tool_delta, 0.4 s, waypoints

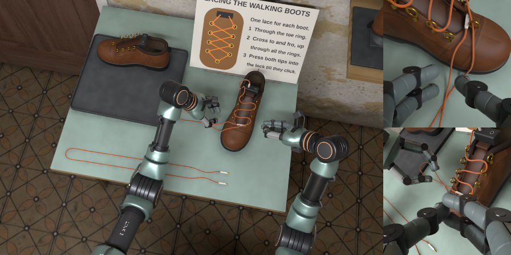R 249 1179 461, -61 61 50, 79 42 45, 0, tips 0 -6 145, 12 3 146, -12 3 146. L 91 1277 544, 57 82 5, -3 9 -100, 15, tips 0 16 145, 12 -16 146, -12 -16 146. Base. Camera 2144, 1 93 36, 100 -1 0

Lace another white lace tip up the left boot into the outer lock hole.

R498495472501500500500t500503499i500498499m500498499 L482504535491483497495t500498500i500502500m500502500
